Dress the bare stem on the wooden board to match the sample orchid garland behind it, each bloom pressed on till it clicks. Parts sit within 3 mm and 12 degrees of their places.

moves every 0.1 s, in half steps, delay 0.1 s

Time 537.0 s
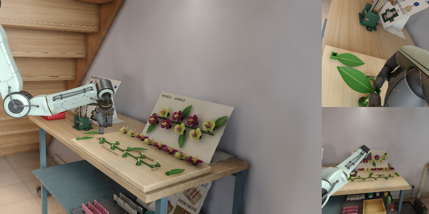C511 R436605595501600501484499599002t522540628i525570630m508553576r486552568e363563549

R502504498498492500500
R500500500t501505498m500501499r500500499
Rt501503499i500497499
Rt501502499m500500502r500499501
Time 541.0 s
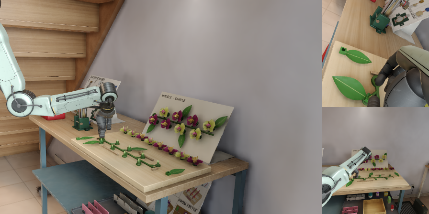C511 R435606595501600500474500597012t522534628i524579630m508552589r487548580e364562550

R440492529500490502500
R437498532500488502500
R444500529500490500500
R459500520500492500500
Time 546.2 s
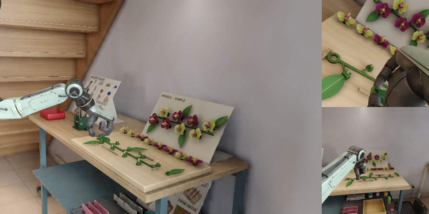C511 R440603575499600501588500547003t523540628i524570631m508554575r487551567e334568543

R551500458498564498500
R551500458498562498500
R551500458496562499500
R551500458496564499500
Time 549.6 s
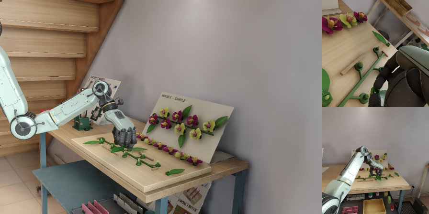C511 R468606552500600500576500435003t522540628i524570631m508554575r487551567e366586551

R500502500
R500506500
R500510500
R500512500
R502512502
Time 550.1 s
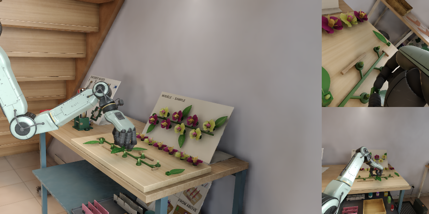C511 R468607552500600500576500435003t522540628i524570631m508554575r487551567e366586551

R502510502
R500510500
R500512500
R500512500
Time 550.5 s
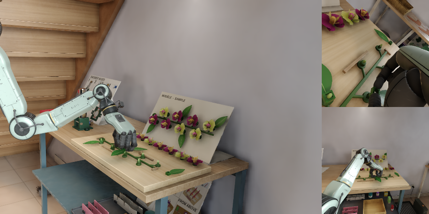C511 R468609552500600500576500435003t522540628i524570631m508554575r487551567e365586551

R500510500
R500510500t501504499
R500512500
R500512500
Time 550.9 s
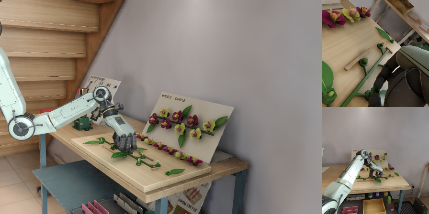C511 R468612552500600500576500435003t522540628i524569631m508554575r487551567e364587550

R500512500
R500510500
R500510500
hold
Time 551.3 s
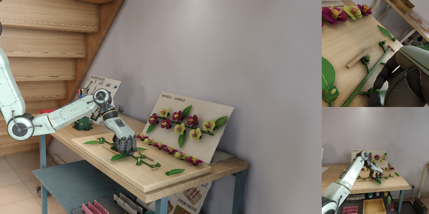C511 R468614552500600500576500435003t523540628i524569631m508554575r487551567e363587550

R500500500
hold
hold
hold
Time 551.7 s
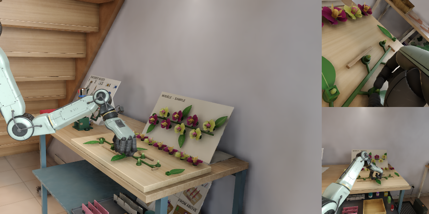C511 R468615552500600500576500435003t523539628i524569630m508554575r487551567e363587550

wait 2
Ri501495497
Rt500502500i500498499
Rt500499500i500501500
hold
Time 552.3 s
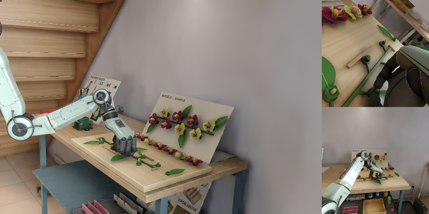C511 R468615552500600500576500435004t523539629i524570631m508554575r487551567e363587550

Rt500499500i500501500
Rt500499500i500501500
Rt500497500i499503500
Rt500494501i499506500m500499503r500499502
Rt500496500i499506500m500498508r500499506
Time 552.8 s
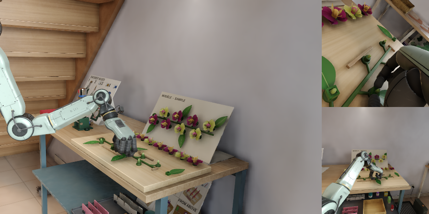C511 R468615552500600500576500435007t522537629i524572631m508554575r487551567e363587550

Rt500499500m500498509r500497508
Rt500502500m500499508r500498508
R498494500t500502500m500500506r500499506
R498486500
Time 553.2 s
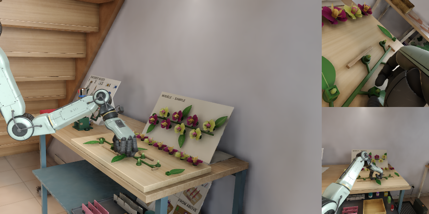C511 R468615552500600500576500435012t522534629i523578631m508552585r487548576e363587550

R500478500
R502470500t500499500i500501500m499500501r500500501
R509460492
R519454482500502500500
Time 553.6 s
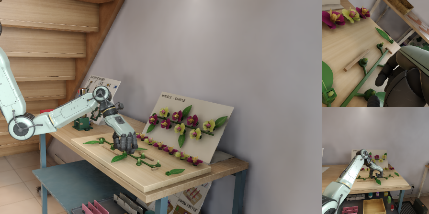C511 R468610552500600500576500435011t522535629i523578631m508552589r487548579e365586550

R533466469500504500500
R547486457500506500500
R563496443500506500500
R573498433500508500500
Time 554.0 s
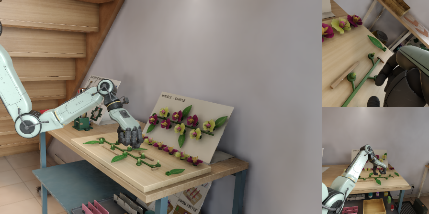C511 R475603545500600500574500433012t522534629i523579631m507552589r487548580e373583550

R576498429500510500500
R576500429500510498500
R576500429500508498500
R576500429498508498500
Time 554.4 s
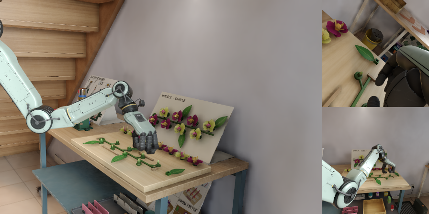C511 R491603530499600501569501428012t522534629i523579631m507552589r487548580e387576545

R571498434498508498500
R559498444499508496500
R543498459499506496500
R530500474
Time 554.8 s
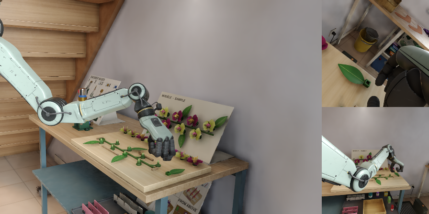C511 R506603516499600501565501424012t522534629i523579631m507552589r487548580e400566540

R516500487
R505500495500502498500
hold
hold
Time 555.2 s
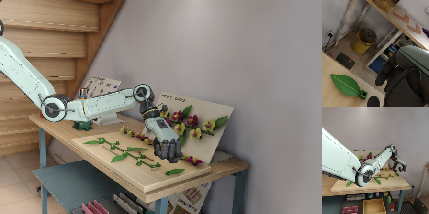C511 R510603512500600500564501423012t522534629i523579631m507552589r487548580e404563538

R506510497
R509518494500502500500
R511522494
R507524495500502500500
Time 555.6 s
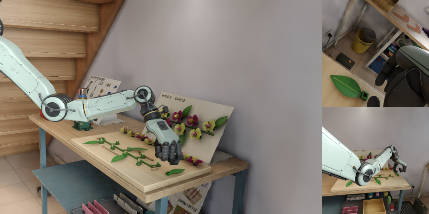C511 R511605512500600500563500422012t522534629i523579631m507552589r487548580e404562538

R504534497
R500542500
R500538502
R500528500
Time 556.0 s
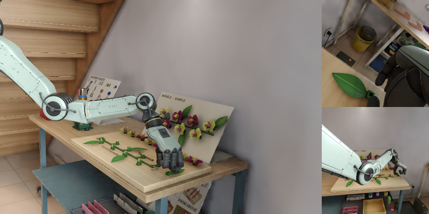C511 R512612511499600501562501422012t522534629i523579631m507552589r487548580e405562538

R498514500
R498504500
hold
Rt500502500i500498500
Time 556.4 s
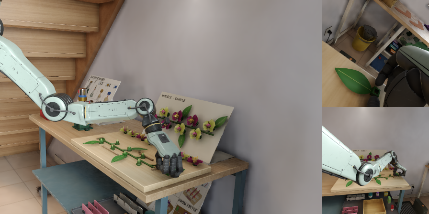C511 R512616511500600500562500422012t522534629i523579630m507552589r487548580e404562538

Rt500505500i500495500
hold
Ri501495500
Ri501495500
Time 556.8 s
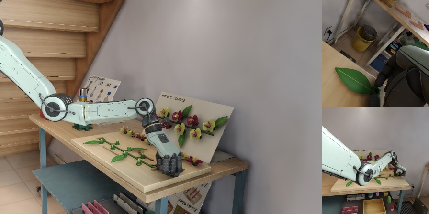C511 R512616511500600500562500422006t522538629i524575630m507552589r487548580e404562538

Rt500501499i501495500
Rt500502499i500495500
Rt500499499i499500499
Rt500501499i500499499m500500498r500500498
